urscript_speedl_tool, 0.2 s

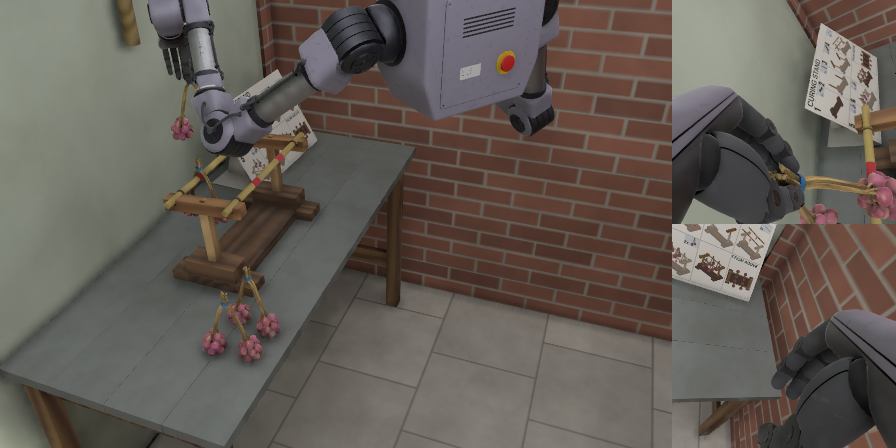R 278 761 1862, -1 100 -2, -57 1 82, 30, tips 15 24 124, 22 69 125, 5 69 125, -13 70 122, -33 70 110. L -394 600 1568, 0 100 2, 14 2 -99, 9, tips 15 -35 124, 22 -60 125, 5 -58 126, -11 -53 122, -30 -54 110. Base. Camera 1121, -2 56 83, 100 3 0

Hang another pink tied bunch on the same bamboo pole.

speedl(in_tool([0.000, 0.000, 0.000, 0.00, 0.00, 0.00]), a=5) # right
rq_move(175) # right
set_thumb([0.000, 0.000, 0.000]) # right
set_index([0.000, 0.000, 0.000]) # right
set_middle([0.000, 0.000, 0.000]) # right
set_ring([0.000, 0.000, 0.000]) # right
set_little([0.000, 0.000, 0.000]) # right
speedl(in_tool([0.000, 0.000, 0.000, 0.00, 0.00, 0.00]), a=5) # left
rq_move(255) # left
set_thumb([0.000, 0.000, 0.000]) # left
set_index([0.000, 0.000, 0.000]) # left
set_middle([0.000, 0.000, 0.000]) # left
set_ring([0.000, 0.000, 0.000]) # left
set_little([0.000, 0.000, 0.000]) # left
set_base([0.000, 0.005, -0.39])
